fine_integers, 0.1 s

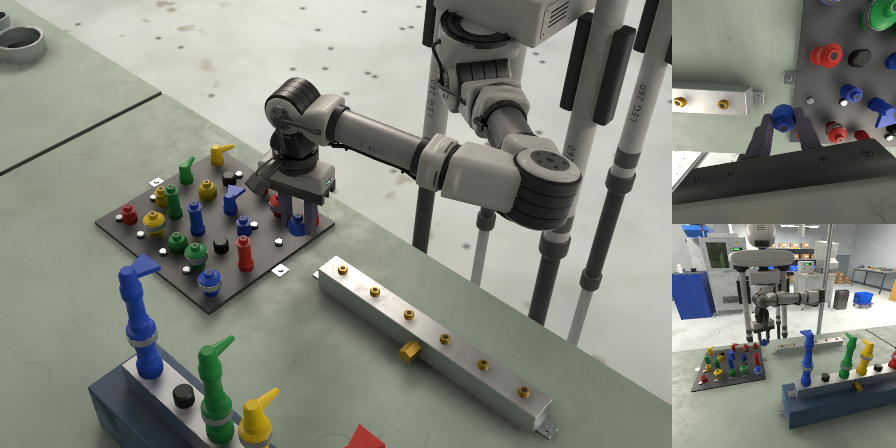R 597 -66 81, 0 1 -100, 28 -96 -1, 31. Base. Camera 1262 645 966, -54 -51 -67, -69 73 0
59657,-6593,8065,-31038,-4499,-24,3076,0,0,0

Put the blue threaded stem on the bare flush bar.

59629,-2490,10365,-30588,-6920,-17,48,-2,-13,-1
